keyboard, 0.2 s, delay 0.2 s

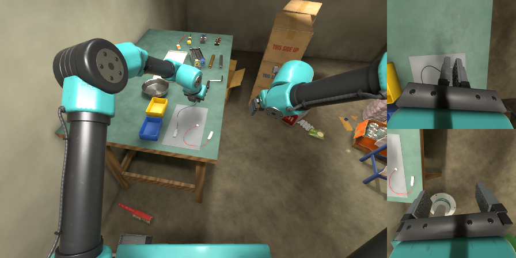R 265 452 491, 2 91 41, 100 -5 6, 94. L 22 564 691, 19 87 44, 91 0 -41, 9. Camera 648, 0 75 66, 100 0 0

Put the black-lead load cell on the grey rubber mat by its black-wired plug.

L> a1 f16 s16 e2 x9
